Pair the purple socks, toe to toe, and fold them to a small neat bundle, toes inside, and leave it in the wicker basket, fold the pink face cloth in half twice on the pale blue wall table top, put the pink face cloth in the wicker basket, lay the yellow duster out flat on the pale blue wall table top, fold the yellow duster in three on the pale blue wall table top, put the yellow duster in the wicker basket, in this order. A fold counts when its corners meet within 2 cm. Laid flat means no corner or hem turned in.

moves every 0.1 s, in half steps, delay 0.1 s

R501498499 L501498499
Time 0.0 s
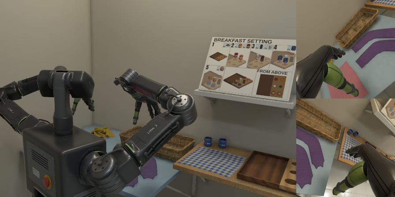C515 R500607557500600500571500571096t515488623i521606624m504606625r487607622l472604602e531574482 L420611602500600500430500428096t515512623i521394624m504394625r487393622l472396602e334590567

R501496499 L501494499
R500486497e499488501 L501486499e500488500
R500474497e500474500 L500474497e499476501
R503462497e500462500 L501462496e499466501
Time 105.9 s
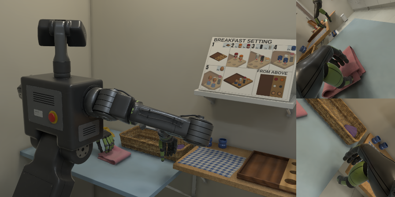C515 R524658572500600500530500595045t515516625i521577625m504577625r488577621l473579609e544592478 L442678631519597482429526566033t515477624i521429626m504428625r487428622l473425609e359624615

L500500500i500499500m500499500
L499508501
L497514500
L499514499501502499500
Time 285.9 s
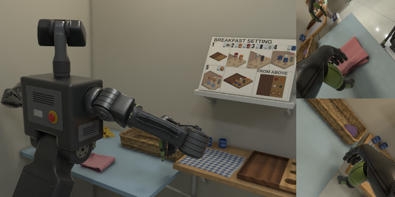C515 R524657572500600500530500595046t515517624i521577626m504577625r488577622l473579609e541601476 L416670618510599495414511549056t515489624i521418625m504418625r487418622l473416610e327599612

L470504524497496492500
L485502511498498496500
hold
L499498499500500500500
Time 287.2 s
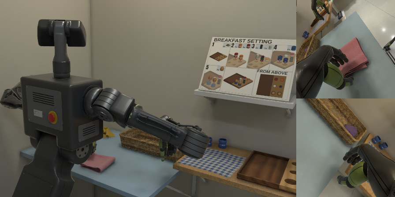C515 R524657572500600500530500595046t515517624i521577626m504577625r488577622l473579609e541601476 L421674612511599495410512541043t515482624i521425625m504424625r487425622l473422609e327601612

L515524481501498501500t500490499i500506499m500504500
L505526491t500504501i500498501m500501501
L500524497i500497500
L496514499m500499500
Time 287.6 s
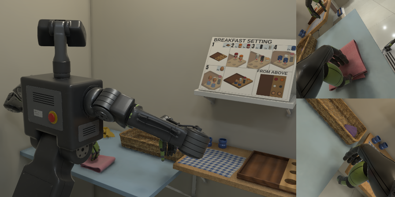C515 R524657572500600500530500595046t515517624i521577626m504577625r488577622l473579609e541601476 L426679606509599496408510539031t515474624i521430625m504427625r487425622l473423609e330605612

hold
hold
hold
L503498497t500494500i500504500m500505500r500505500l500504500
L506498497
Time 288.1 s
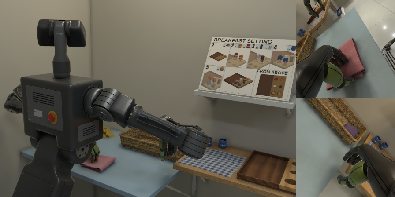C515 R524657572500600500530500595046t515517624i521577626m504577625r488577622l473579609e541601476 L425681606510599496409510539039t515480625i521426625m504426625r487425622l473423609e330606612

L506498497t500494499i500504500m500505500r500505500
L503498497t500495499i500504500m500505500r500506500l500504500
L503498497t500495500i500504500m500505500l500504500
L506498497t500497500i500504500m500505500r500506500l500504500
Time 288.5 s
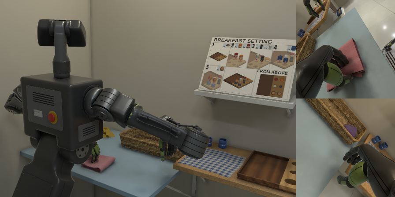C515 R524657572500600500530500595046t515517624i521577626m504577625r488577622l473579609e541601476 L426681606510599496409510539028t515474624i521431625m504431625r487432622l473428609e331607612

L506498497t500497500i500504500m500505500r500506500l500505500
L504498496t500496500i500504500m500505500r500506500l500505500
L504498496i500504500m500505500r500506500l500505500
L504498496t500495500i500504500m500506500r500506500l500506500
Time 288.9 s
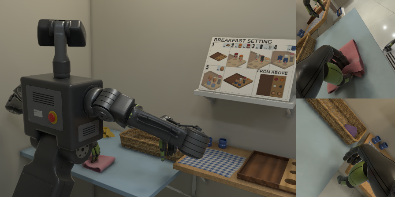C515 R524657572500600500530500595046t515517624i521577626m504577625r488577622l473579609e541601476 L428681606510599497409510539019t515471625i521436625m504437626r487440622l472435610e332608612

L504498496t500494499i500505500m500506499r500506500l500506500
L504498496t500493499i500505500m500507499r500506500l500506500
L506500497t499497499i500505500m500507499r500506499l500506500
L506500497i500506499m500507499r500507499l500506500
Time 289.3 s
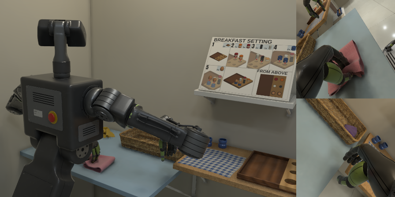C515 R524657572500600500530500595046t515517624i521577626m504577625r488577622l473579609e541601476 L429680605510599496409510539014t516470625i521440626m504442626r487447622l472442610e333608613

Li500507499m500507499l500506500
Li500506500m501507499l500506500
L499498499t500495499i500506500m501508499
Li500507499m501506498
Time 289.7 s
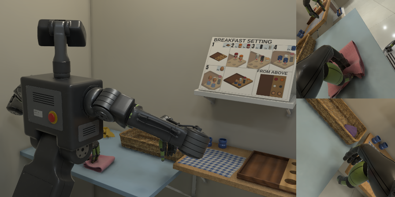C515 R524657572500600500530500595046t515517624i521577626m504577625r488577622l473579609e541601476 L430680605510599496409510539012t515473625i521445626m504446627r487452622l472449610e333609613

Lt500493499m500504498
Lt500479494i499510496m500507496
Lt502466488i498516493m501511494
Lt504459482i498520490m501513493
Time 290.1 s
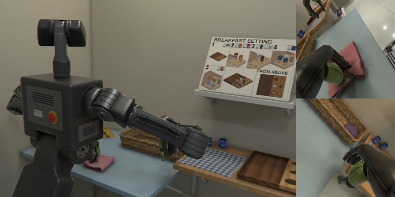C515 R524657572500600500530500595046t515517624i521577626m504577625r488577622l473579609e541601476 L430680605510599496409510539007t516471625i521448626m503449626r487453621l472451610e333609613

Lt504461482i499521490
Lt504462482
Lt504462482i499522490m504512494
L499498499m504513494
